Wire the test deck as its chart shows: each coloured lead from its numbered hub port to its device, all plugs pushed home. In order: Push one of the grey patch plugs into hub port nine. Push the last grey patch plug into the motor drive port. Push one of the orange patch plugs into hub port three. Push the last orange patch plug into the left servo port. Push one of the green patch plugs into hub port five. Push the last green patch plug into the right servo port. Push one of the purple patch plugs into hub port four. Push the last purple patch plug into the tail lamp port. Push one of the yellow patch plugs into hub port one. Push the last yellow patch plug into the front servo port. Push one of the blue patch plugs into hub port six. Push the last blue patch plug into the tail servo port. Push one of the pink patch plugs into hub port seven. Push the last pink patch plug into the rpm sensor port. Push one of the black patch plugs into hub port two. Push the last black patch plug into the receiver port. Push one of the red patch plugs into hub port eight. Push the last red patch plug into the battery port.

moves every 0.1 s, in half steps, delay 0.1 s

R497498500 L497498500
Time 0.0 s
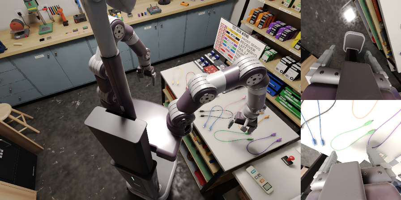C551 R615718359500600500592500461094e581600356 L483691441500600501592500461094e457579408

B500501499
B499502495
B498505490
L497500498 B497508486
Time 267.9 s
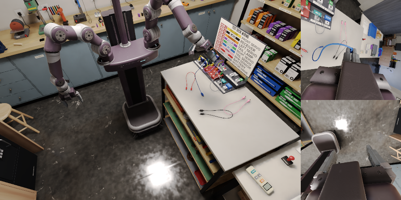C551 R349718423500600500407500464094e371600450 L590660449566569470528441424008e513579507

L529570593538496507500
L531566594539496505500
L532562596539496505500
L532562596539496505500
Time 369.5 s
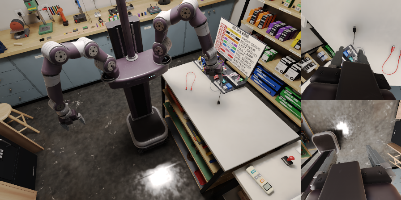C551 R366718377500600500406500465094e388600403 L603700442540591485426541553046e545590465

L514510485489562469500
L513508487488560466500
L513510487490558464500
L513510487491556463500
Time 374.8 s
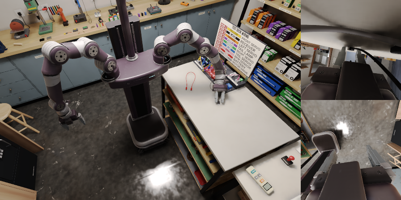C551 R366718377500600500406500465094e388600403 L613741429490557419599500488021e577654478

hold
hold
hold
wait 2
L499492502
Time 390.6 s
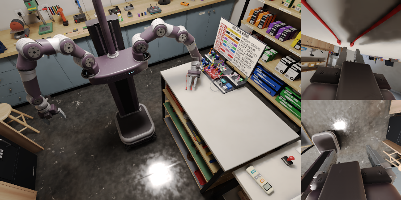C551 R330718389500600500407500464094e351600415 L569738468479560423597500474027e544646506

L500510500
L500510500
L499510502
L497510500
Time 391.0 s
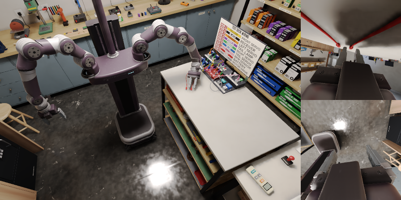C551 R330718389500600500407500464094e351600415 L569740468479560423597500474027e544648506

L500510500
L500510500
L500498500
hold
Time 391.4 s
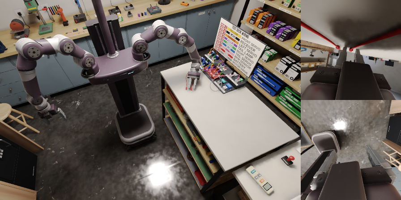C551 R329718389500600500407500464094e351600415 L569742468479560423597500474027e544650506

L500500500
hold
hold
hold
L499498502500500500473
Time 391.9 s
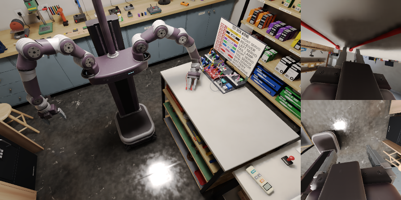C551 R330718389500600500407500464094e351600415 L569742468479560423597500474027e544650506

hold
hold
hold
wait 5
L500480500
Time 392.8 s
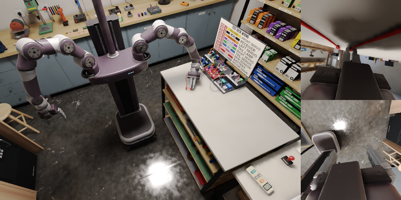C551 R330718389500600500407500464094e351600415 L569742468479560423597500474010e544650506

L500454500500498500500
L500430500499480504500
L500414500494458511500
L502410501492442514500
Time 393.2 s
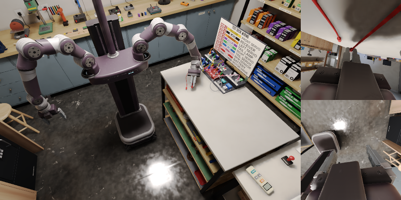C551 R330717389500600500407500464094e351600415 L569733468484560422598501481010e542641506

L503418502489436517500
L503426502487434520500
L506434505484434521500
L509442505483436519500
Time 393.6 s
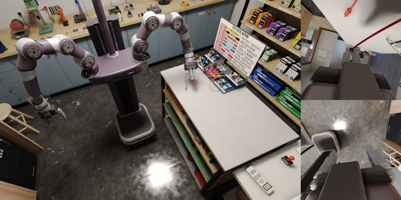C551 R330718389500600500407500464094e351600415 L569717468511555417597511520010e533623509

L512446507481436521500
L514448511477436523500
L517452513474436523500
L522458514473438522500
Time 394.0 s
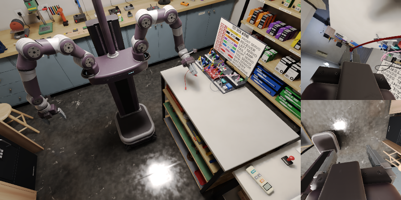C551 R330718389500600500407500464094e351600415 L572704470547547425569533564010e523612507

L525462517471440521500
L530468520470442522500
L532472524469442521500
L533478526467440520500
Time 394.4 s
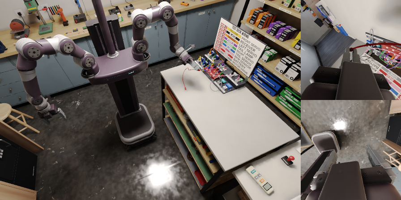C551 R330718389500600500407500464094e351600415 L577695473570542442529557577010e518605503

L536482525464442520500
L536486525463442519500
L535490527463442519500
L535492527461444518500
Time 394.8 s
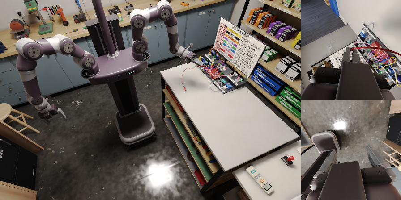C551 R330718389500600500407500464094e351600415 L584691479584541465488578561010e516602497

L538494527459444517500
L538496527458444515500
L536498528456444514500
L536500528455444513500
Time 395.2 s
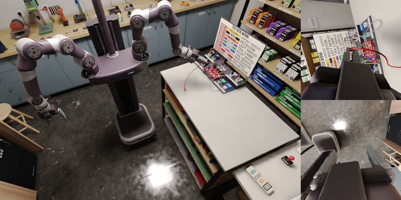C551 R330718389500600500407500464094e351600415 L592690485589544488460589523010e516600492

L538502527453446512500
L538504527453446512500
L538504527453446512500
L538506527453448509500
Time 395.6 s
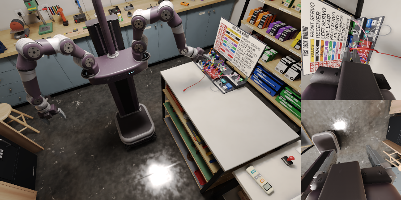C551 R330718389500600500407500464094e351600415 L599690491586550507453584473010e519600489

L539508528453446509500
L539512528454448507500
L538516527454448505500
L536522528452448503500
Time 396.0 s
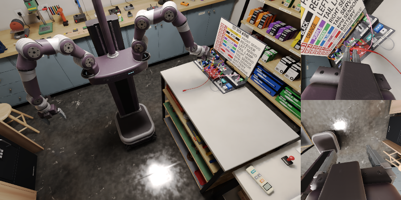C551 R330718389500600500407500464094e351600415 L607693497577560520468563429010e524601488

L533530526454450505500
L530540523455450503500
L525550520453448502500
L516566515453448502500
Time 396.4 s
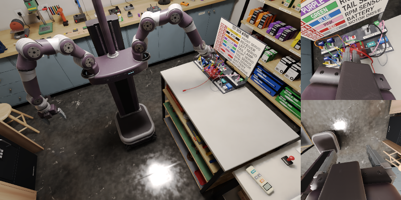C551 R330718389500600500407500464094e351600415 L615699502567570524500533405010e532606490

L508580509454450500500
L504586505467464500500
L500586503484482501500
L499572502
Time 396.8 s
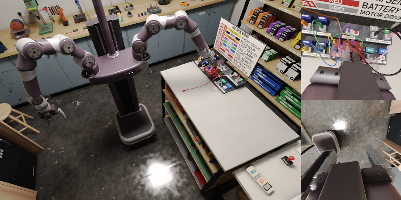C551 R330718389500600500407500464094e351600415 L618716505558578523534502406010e540617491

L497548500500500497500
L497524500
L497506500
hold
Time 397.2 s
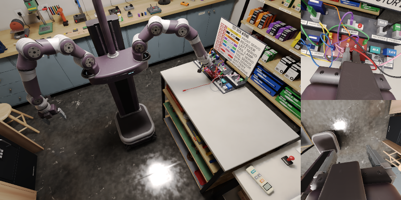C551 R330717389500600500407500464094e351600415 L618727505558578523536500407010e542628491

L499498502
hold
hold
hold
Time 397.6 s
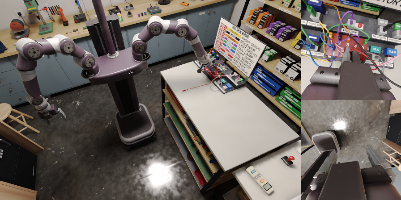C551 R330718389500600500407500464094e351600415 L618728505558578523536500407010e542628491

L498502499499500502500
L498506496498500503500
L498512496
L498518499500500503500
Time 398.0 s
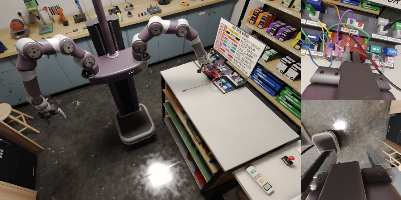C551 R330718389500600500407500464094e351600415 L618728504557579522536500407010e543628491

L500520500
L499520502
L499522502
L499518502499502502500
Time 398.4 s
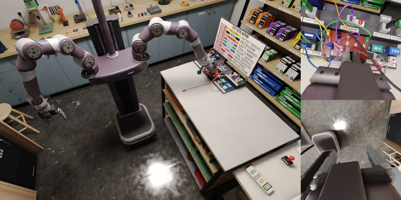C551 R329718389500600500407500464094e351600415 L618731504557579522536500407010e544631491

L499518502
L499520502
L499518502
L497518500
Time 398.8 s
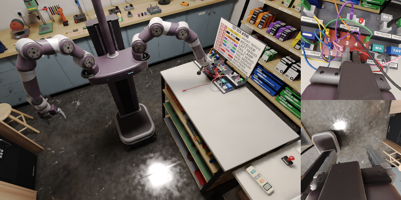C551 R329718389500600500407500464094e351600415 L618733504558579522536500407010e544632491

L497520500
L497522500
L497524500
hold
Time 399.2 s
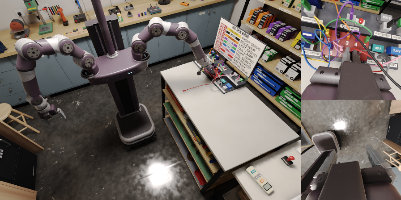C551 R329718389500600500407500464094e351600415 L618733504558578522536500407010e544633491

hold
hold
L497526500
L497518500
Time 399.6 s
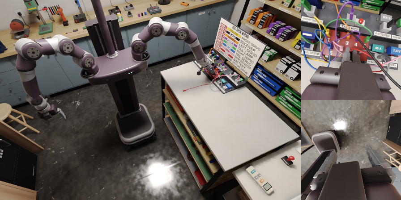C551 R329718389500600500407500464094e351600415 L618733504559578522536500407010e544633491

L499504502
L499498502
hold
L497500500
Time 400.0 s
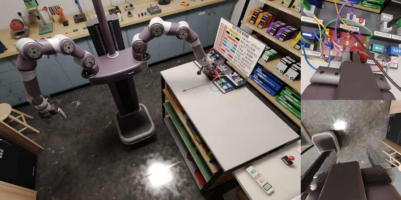C551 R330717389500600500407500464094e351600415 L618733504557580522536500407010e544631491

hold
hold
hold
L497500500500500500510
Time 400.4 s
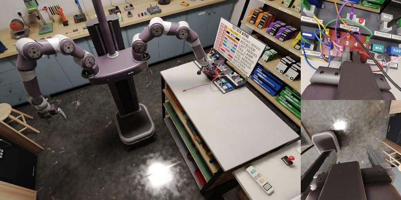C551 R330717389500600500407500464094e351600415 L618733504557579522536500407010e544632491

L499500502500500500508
hold
hold
hold
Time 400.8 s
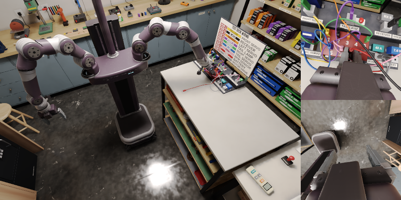C551 R330718389500600500407500464094e351600415 L618733504557579522536500407018e544632491

hold
L493488500
L482468494
L466442489
L451416485
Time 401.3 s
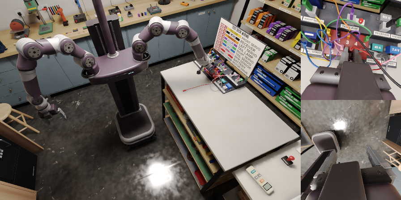C551 R330717389500600500407500464094e351600415 L616730503557579522536500407018e542629491

L435406480500504503500
L420414473500516507500
L410430469500530510500
L406444468499542514500
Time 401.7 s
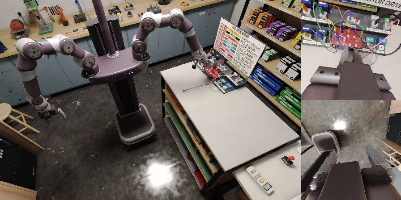C551 R330718389500600500407500464094e351600415 L603712498557580518530500405018e531609489

L404454467501550518500
L404460467501554521500
L404464467502556524500
L403466468503556525500
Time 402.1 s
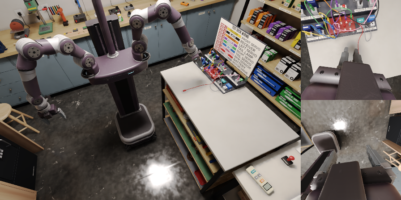C551 R330718389500600500407500464094e351600415 L583701490551586500496503400018e512596491

L402466467506556525500
L401466464506552525500
L403466465506548525500
L411470472507538520500
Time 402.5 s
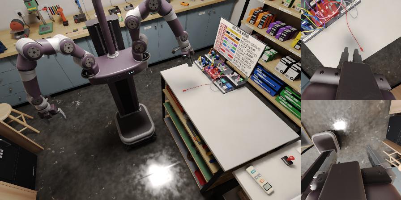C551 R330718389500600500407500464094e351600415 L562693482533593487456503410018e500585492

L426474475503526515500
L448482482503516510500
L470490490501508506500
L488496496499504504500
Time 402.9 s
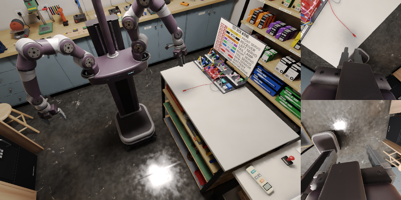C551 R329718389500600500407500464094e351600415 L546688477520597485439501421018e490580491

hold
hold
hold
hold
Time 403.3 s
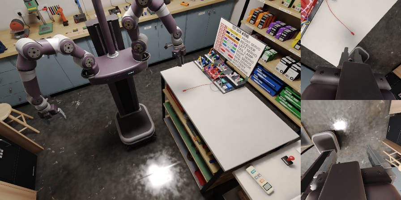C551 R330718389500600500407500464094e351600415 L544688476518597485437499422018e489580491

L501500498
hold
L502500501
hold
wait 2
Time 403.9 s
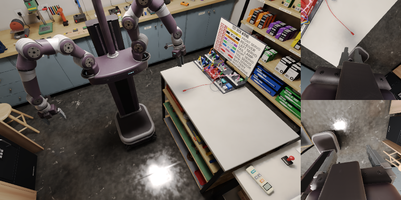C551 R329718389500600500407500464094e351600415 L544688476518597484437499422018e489580491

B495504500
B485512500
B473522500
B464529499
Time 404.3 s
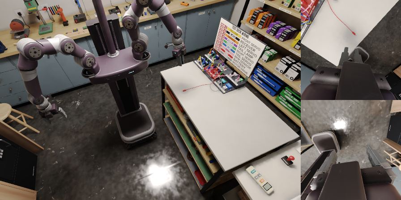C551 R331718392500600500407500464094e352600419 L545687480519597485437500422018e491580494

B457534499
B454536499
B454537500
B458534500
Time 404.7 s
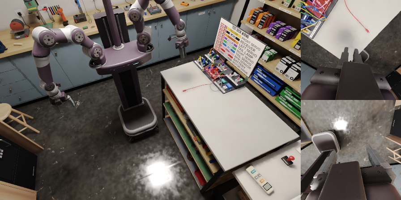C551 R338717417500600500407500464094e359600440 L553688504518597484437499422018e497580515

B465528499
B474521499
B485513500
hold
